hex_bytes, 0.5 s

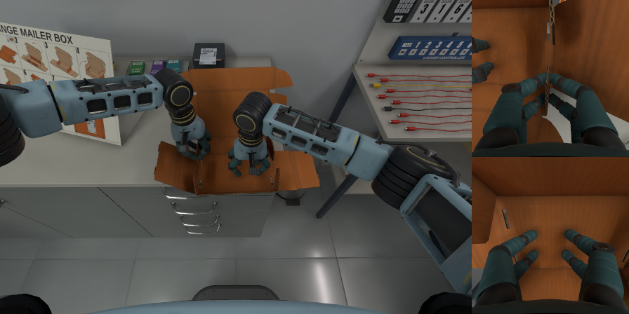R 36 573 346, 0 100 0, -100 0 -5, 40, tips 18 -27 131, 19 29 131, -19 26 131, -19 -28 131. L -113 546 383, 9 99 -4, -99 9 -5, 0, tips 18 4 130, 19 -9 131, -19 -10 131, -19 2 129. Base. Head 0 56. Camera 1486, 0 83 55, 100 0 0

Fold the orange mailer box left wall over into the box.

800800800800800800A0C8008008008007F07F880083180280080080088A7FB87D7FE4A2855FFF800800800800800800800800800800800800800800800800800
